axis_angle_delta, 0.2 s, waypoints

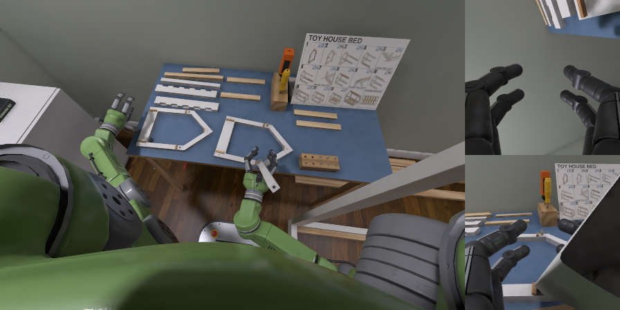R 411 -64 120, 99 -13 0, -13 -99 2, 37, tips 19 -26 146, 18 27 147, -18 26 147, -18 -26 146. L 585 531 116, 99 4 -17, -17 45 -88, 49, tips 18 33 147, 18 -32 147, -18 -32 147, -18 33 147. Base. Camera 93 9 738, 44 6 -90, 13 -99 0

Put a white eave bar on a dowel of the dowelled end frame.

right position: 0.0 0.0 0.0; gripper: 3.6; thumb: 0.0 0.0 0.0; index: 0.0 0.0 0.0; middle: 0.0 0.1 0.0; ring: 0.0 0.0 0.0
left position: -0.6 -3.2 1.8; rotation: 0.60 -0.60 -0.53 13.3; gripper: 5.0; thumb: 0.0 0.1 0.0; index: 0.0 0.0 0.0; middle: 0.0 0.0 0.0; ring: 0.0 0.1 0.0
base: 0.0 0.0 0.0
